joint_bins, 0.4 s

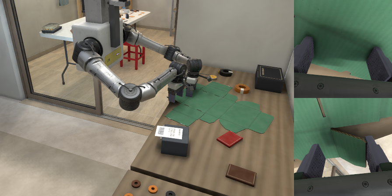R joints 68 26 -70 99 72 -100 85, 520 -78 47, 1 5 -100, -30 -95 -5, 70. L joints 65 21 -67 85 65 -101 57, 574 87 15, 0 0 -100, 0 -100 0, 94. Torso joints 242. Base. Camera 802 -1311 739, -30 82 -49, 93 36 3

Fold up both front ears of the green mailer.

134 121 130 123 131 123 130 76 128 128 128 128 128 128 128 255 128 128 128 128
